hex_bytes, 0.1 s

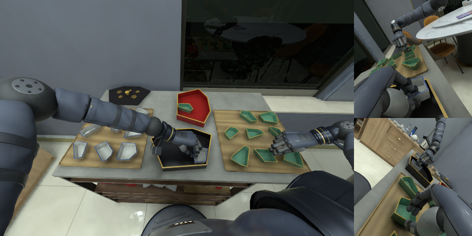R 435 518 250, -30 95 1, -95 -30 3, 14, tips 15 33 124, 23 61 125, 6 61 126, -10 40 66, -21 39 59. L 73 519 242, 34 92 -21, -94 33 -8, 0, tips 15 -39 124, 23 -52 126, 6 -53 125, -10 -43 56, -22 -42 51. Base. Head -16 49. Camera 1370, 0 75 66, 100 0 0

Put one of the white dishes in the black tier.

7FD7F3846800800800DB78008008008008008008008008008008008008008008007E980B8488087FB800FFF800800800800800800800800800800800800800800800800800800800800
